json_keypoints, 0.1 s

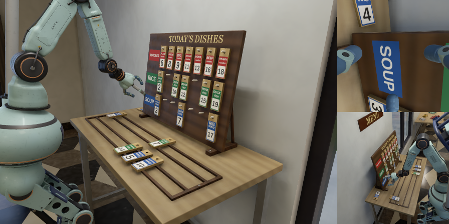R 506 69 922, 77 15 -62, 58 -56 59, 84, tips 0 -50 147, 44 25 146, -44 24 146. Base. Camera -118 -1123 1201, 55 78 -29, 82 -57 1
{"arm": {"points": [413.4, 51.0, 996.5, 475.8, 98.7, 891.9, 536.2, 39.9, 952.9], "thumb": [0.0, -49.9, 146.5], "index": [43.6, 24.9, 146.5], "middle": [-43.6, 24.5, 146.4]}, "base": [0.0, 0.0, 0.000]}

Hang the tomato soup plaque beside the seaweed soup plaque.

{"arm": {"points": [438.0, 87.8, 1012.0, 485.8, 142.7, 903.3, 550.3, 73.3, 946.6], "thumb": [0.0, -49.7, 146.4], "index": [43.7, 24.9, 146.4], "middle": [-43.3, 24.8, 147.1]}, "base": [0.1, 0.0, 0.000]}
